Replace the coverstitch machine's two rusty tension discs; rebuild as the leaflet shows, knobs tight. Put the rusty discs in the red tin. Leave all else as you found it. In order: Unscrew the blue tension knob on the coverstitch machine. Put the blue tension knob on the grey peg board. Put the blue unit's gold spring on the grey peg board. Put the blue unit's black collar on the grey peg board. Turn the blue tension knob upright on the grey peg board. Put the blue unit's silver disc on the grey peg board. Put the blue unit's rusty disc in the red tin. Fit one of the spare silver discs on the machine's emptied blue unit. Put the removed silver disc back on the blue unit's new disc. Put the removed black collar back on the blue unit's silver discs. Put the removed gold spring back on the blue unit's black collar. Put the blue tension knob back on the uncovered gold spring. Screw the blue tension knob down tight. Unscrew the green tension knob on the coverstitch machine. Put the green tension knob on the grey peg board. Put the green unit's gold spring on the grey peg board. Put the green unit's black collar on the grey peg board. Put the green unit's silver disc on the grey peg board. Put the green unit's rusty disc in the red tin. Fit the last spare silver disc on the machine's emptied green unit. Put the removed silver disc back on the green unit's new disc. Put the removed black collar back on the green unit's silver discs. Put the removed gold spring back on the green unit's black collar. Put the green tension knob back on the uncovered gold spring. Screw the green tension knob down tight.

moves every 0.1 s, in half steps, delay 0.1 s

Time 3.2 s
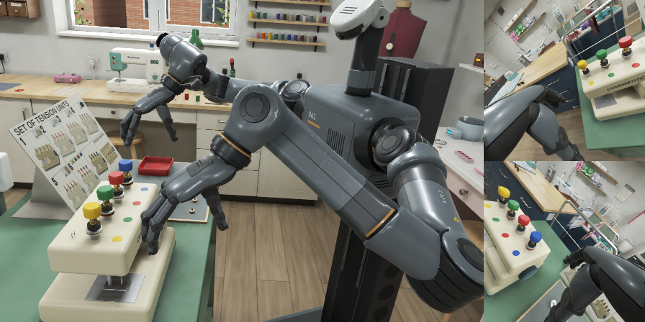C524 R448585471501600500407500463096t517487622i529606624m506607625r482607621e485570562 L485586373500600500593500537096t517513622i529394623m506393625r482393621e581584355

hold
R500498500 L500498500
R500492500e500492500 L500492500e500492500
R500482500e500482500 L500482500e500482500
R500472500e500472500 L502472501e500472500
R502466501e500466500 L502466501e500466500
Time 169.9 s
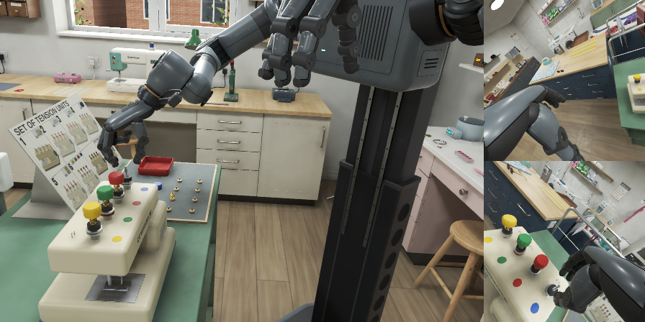C524 R442582440500600500404500471031t517523623i526570625m506571624r487540566e482536537 L523515347500600500577500563096t517513622i529394623m506393625r482393621e620513358

R499468578t500504501i500495500m500496501
R500496598t500505500m500496500
R504522603t500503499i500498499m500499499e534456594 L499498504
R510540597t501507498i500496499m500497499r500500499e538456585
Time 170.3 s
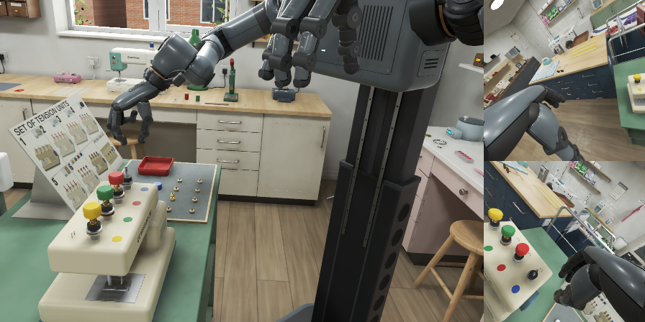C524 R442580458500600500404500471022t517528624i525566625m506567624r487540566e486528555 L523515348500600500578500563096t517513622i529394623m506393625r482393621e620513358

R518558583t500501500i500499500m500498500r500500501e541470567 L501500498
R523570575e543482554
R526576572r500500501e541486546
R524576570t500499500
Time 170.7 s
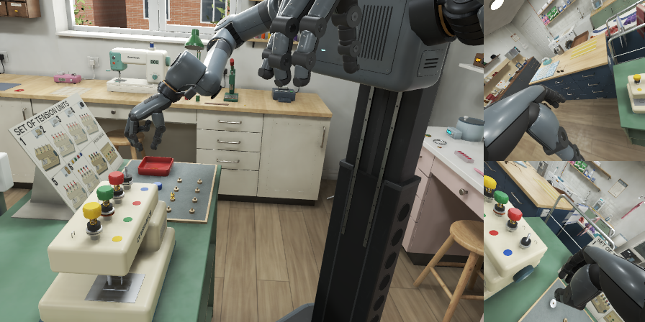C524 R447594475500600500404500471019t517529624i525565625m506565624r487540567e495523568 L523515347500600500578500563096t517513622i529394623m506393625r482393621e620513358

R526576572
R526576572 L500500503
R526576572
R525576569
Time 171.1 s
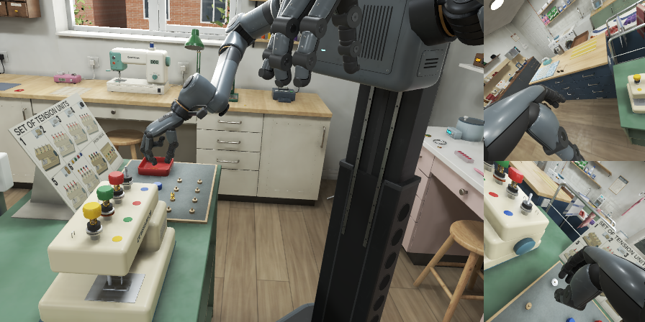C524 R452610491500600500404500471020t517529623i525565625m506565624r487540567e505523575 L523515348500600500578500563096t517513622i529394623m506393625r482393621e620513358

R522576559
R518576547e533526506
R512572532
R506566519
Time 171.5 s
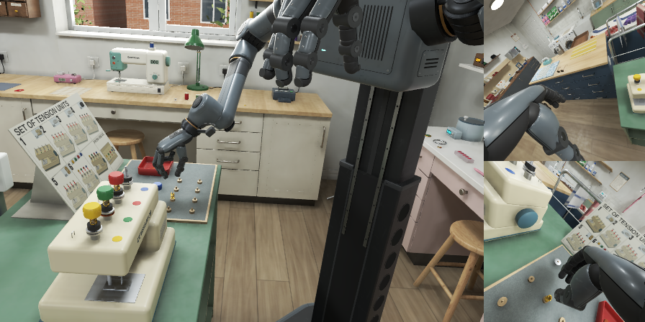C524 R456626501500600500404500471020t517529623i525565625m506565624r487540567e512528576 L523515348500600500577500563096t517513622i529394623m506393625r482393621e620513358

R503554507
R502540501
R500520500
hold
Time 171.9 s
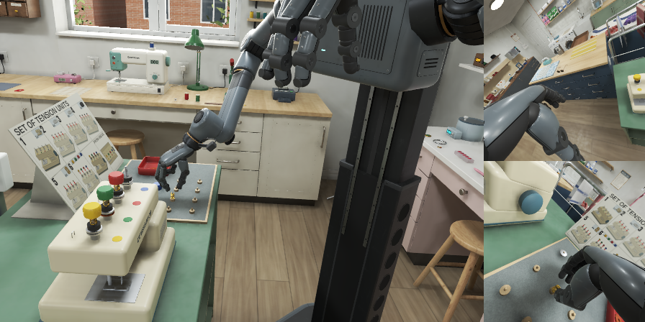C524 R457635502500600500404500471020t517529623i525565625m506565624r487540567e515535574 L523515347500600500577500563096t517513622i529394623m506393625r482393621e620513358

hold
hold
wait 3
R499514502
R498528503t500502500i500497500m500498500
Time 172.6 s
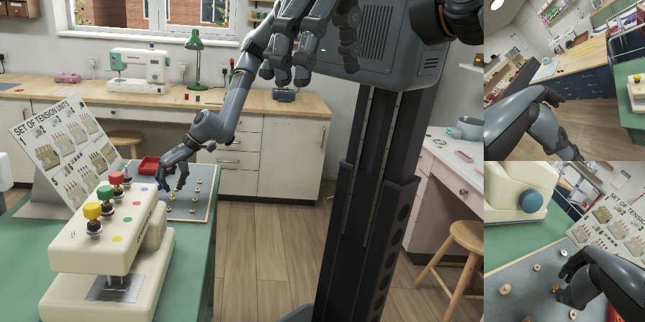C524 R456637502500600500404500471020t517529623i525565625m506565624r487540567e515536574 L523515347500600500577500563096t517513622i529394623m506393625r482393621e620513358

R498530503i500499500m500499500
R499526502t500506499i500497499m500498499r500500498
Rt500499500i500499500m500500501r500501500
Rt500503500i500498500m500499500r500500499
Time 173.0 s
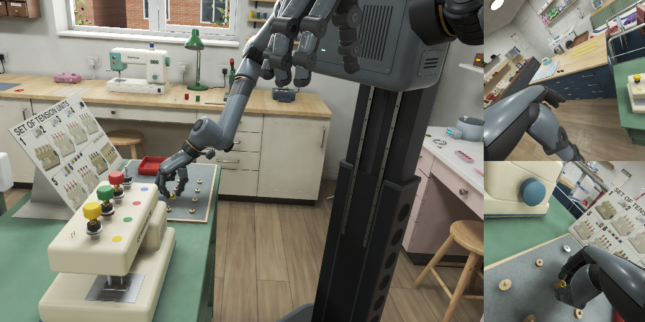C524 R456641503500600500404500471014t517532623i525562624m506564624r487540566e517539571 L523515347500600500577500563096t517513622i529394623m506393625r482393621e620513358

R500500500t500500501i500500501r500500501
Rt500503500i500496500m500495500
Rt500504500i500495500
Rt500505500i499494500m500495500
Rt500504500i500495500m500495500
